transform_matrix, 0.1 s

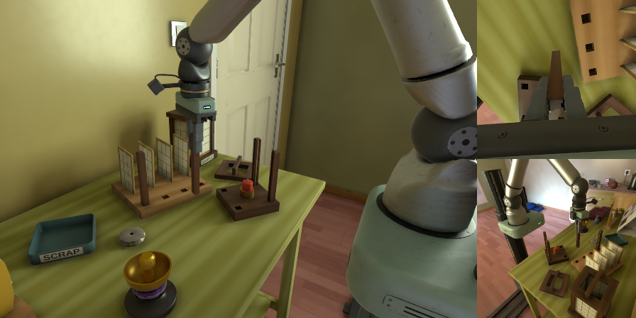R 528 67 181, 1 0 -100, 90 -44 1, 15. Base. Camera 122 605 442, 43 -81 -40, -87 -49 4
matrix: 0.445 0.896 0.007 0.528 0.896 -0.445 0.002 0.067 0.005 0.006 -1.000 0.181; gripper: 0.015
base: 0.000 0.000 0.000

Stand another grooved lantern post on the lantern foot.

matrix: 0.521 0.854 0.000 0.472 0.854 -0.521 -0.003 0.051 -0.003 0.001 -1.000 0.179; gripper: 0.000
